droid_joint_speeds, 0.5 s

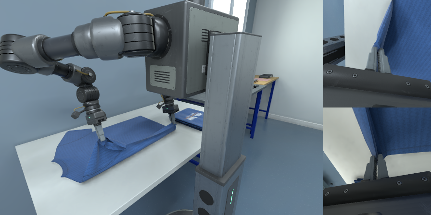R joints 74 29 -120 109 -62 -9 -102, 332 -220 66, -27 0 -96, 96 0 -27, 5. L joints 83 42 -114 118 -72 3 75, 323 287 154, -38 0 -93, 93 0 -38, 5. Torso joints 884. Base. Camera -339 569 531, 66 -67 -33, -71 -70 -1

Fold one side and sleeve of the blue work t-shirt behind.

[0.02, -0.07, 0.01, -0.32, -0.04, 0.33, -0.20, 0.94, 0.10, -0.20, -0.12, -0.55, 0.06, 0.26, -0.35, 0.94, 0.002, 0.000, 0.000, 0.000]
